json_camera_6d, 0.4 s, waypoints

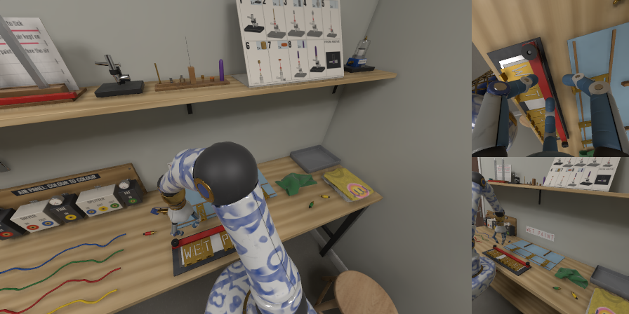R -203 281 661, 1 78 62, 41 -57 71, 46, tips 0 -31 147, 27 15 146, -27 15 147. Base. Camera 1577, 0 -78 -62
{"arm": {"position": [-0.203, 0.281, 0.661], "rotation": [-0.911, -0.252, 0.326, 0.412, -0.571, 0.710], "gripper": 0.046, "thumb": [0.000, -0.031, 0.147], "index": [0.027, 0.015, 0.146], "middle": [-0.027, 0.015, 0.147]}, "base": [0.000, 0.000, 0.000]}

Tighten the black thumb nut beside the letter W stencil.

{"arm": {"position": [-0.242, 0.313, 0.647], "rotation": [-0.985, -0.103, 0.136, 0.170, -0.613, 0.771], "gripper": 0.046, "thumb": [0.000, -0.031, 0.147], "index": [0.027, 0.015, 0.146], "middle": [-0.027, 0.015, 0.147]}, "base": [0.000, 0.000, 0.000]}
